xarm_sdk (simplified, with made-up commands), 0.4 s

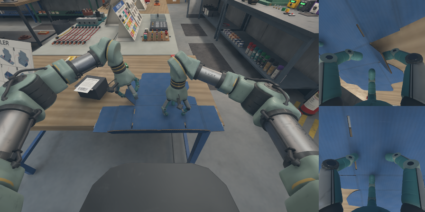R 533 -71 17, 0 1 -100, 47 88 0, 72, tips 0 -44 147, 38 22 146, -38 22 147. L 603 133 47, 1 -24 -97, -5 97 -24, 47, tips 0 32 133, 27 -16 133, -27 -16 133. Base. Head 0 46. Camera 104 1 490, 69 0 -72, 0 -100 0
right.set_servo_cartesian([532.5, -71.3, 17.0, 179.8, -0.2, 152.2])
right.set_gripper_position(431)
right.move_thumb(0.0, -44.4, 146.6)
right.move_index(37.7, 22.0, 146.2)
right.move_middle(-38.0, 22.3, 146.5)
left.set_servo_cartesian([603.2, 132.9, 47.1, -166.1, -0.3, -177.1])
left.set_gripper_position(283)
left.move_thumb(0.0, 32.3, 133.1)
left.move_index(27.1, -15.6, 132.5)
left.move_middle(-27.2, -15.6, 132.6)
base.move(0.0, 0.0, 0.0)
head.move(0.1, 46.0)

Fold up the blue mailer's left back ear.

right.set_servo_cartesian([531.2, -72.4, 2.4, 179.8, 0.1, 152.6])
right.set_gripper_position(512)
right.move_thumb(0.0, -43.9, 146.8)
right.move_index(52.7, 27.0, 148.2)
right.move_middle(-42.9, 23.0, 147.3)
left.set_servo_cartesian([614.5, 74.5, 55.3, -168.7, -3.9, -160.1])
left.set_gripper_position(278)
left.move_thumb(0.0, 31.3, 132.1)
left.move_index(27.5, -15.9, 133.0)
left.move_middle(-27.1, -16.3, 132.6)
